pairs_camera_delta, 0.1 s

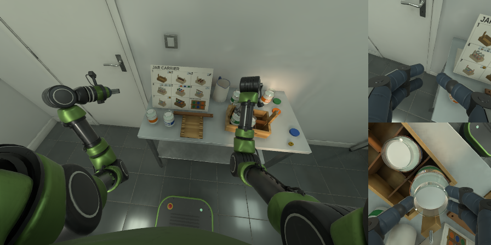R 339 -72 795, -1 57 82, -77 52 -37, 41, tips 0 -29 144, 12 30 146, -12 29 146. L -361 -150 657, -12 -26 96, 99 -13 9, 18, tips 0 18 145, 12 -17 147, -12 -17 147. Base. Head 6 55. Camera 788, 0 -57 -83

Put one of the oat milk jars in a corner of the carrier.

R: position x=+0 y=+14 z=+19 grip=-15 thumb thumb_x=+0 thumb_y=+32 thumb_z=-13 index index_x=+0 index_y=-29 index_z=-10 middle middle_x=+0 middle_y=-27 middle_z=-9 | L: position x=+0 y=+0 z=+0 rotation rx=+0.0 ry=+0.1 rz=+0.0 thumb thumb_x=+0 thumb_y=+0 thumb_z=+0 middle middle_x=+0 middle_y=+0 middle_z=+0 | base forward=+0 left=+0 turn_left=+0.0
